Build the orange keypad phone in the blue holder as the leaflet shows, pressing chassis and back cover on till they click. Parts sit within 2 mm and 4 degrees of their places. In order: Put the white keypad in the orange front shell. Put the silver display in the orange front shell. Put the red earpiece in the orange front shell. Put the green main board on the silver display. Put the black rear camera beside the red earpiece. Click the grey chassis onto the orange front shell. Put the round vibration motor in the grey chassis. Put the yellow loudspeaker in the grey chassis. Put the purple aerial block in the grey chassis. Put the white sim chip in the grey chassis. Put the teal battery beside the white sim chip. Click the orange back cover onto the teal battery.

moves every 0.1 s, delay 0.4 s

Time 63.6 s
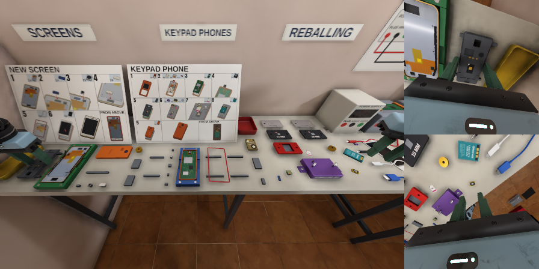C544 R632584313500600500588500452028e645539237 L356604321499600500400499496055e359545243 E500544

L505474500500504500500e500492501
L513470499500508500500e499489500
L524475499500516500500
L535484499499524500500
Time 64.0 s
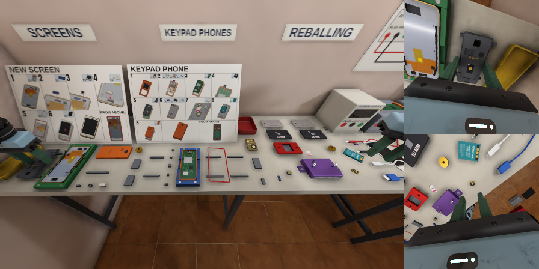C544 R632584313500600500588500452028e645539237 L356601321499600500400499496055e359544243 E500544

L544491500499530500500
L550497500500534499500
L552500499500535499500
L552501499500535500500
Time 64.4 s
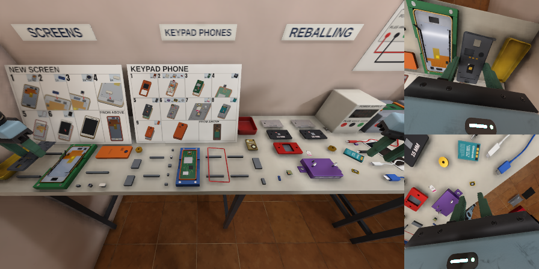C544 R632584313500600500588500452028e645539237 L363590320498600501401498514055e359541243 E500544

L553501499500535500500
L553500499499535499500
L552499499499535499500e510495521
L552500499500535500500
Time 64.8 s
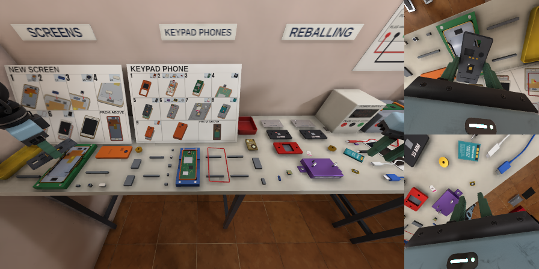C544 R632584313500600500588500452028e645539237 L385588320499600501420499561055e361541247 E500544

L552500499500535500500
L552500499500536500500
L552500499500535499500
L552500499500535499500e524496530
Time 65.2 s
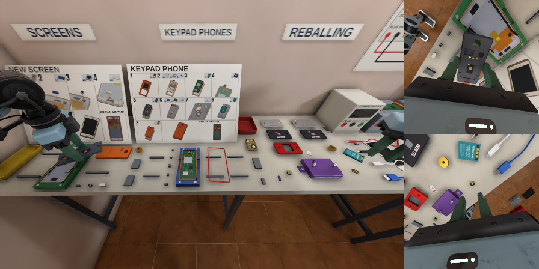C544 R632584313500600500588500452028e645539237 L408588320499600500463499593055e365539256 E500544

L552500499500535500500e526494530
L552500499500535500500
L552500499500535500500
L552499500500536500500
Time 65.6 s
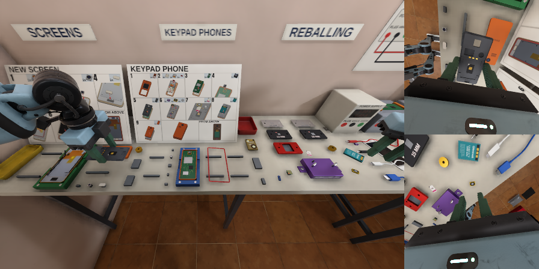C544 R632584313500600500588500452028e645539237 L430589319500600501515499599055e374539269 E500544

L552500500500535500500
L552500499500535500500
L552500499500535500500e541497523
L550500499500534500500e541498520
